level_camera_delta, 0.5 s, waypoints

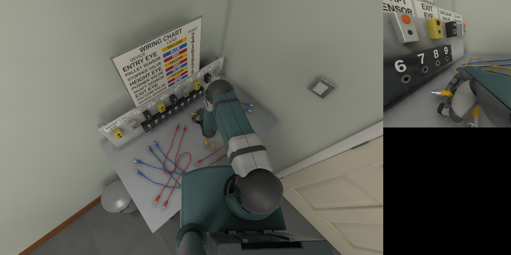R 21 941 605, -62 65 43, 53 -6 85, 5, tips 17 31 107, 18 59 108, 7 43 71. Camera 941, 0 88 47, 100 0 0

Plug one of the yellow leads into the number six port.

R500499500500500500495t501510495i502490494m500500497
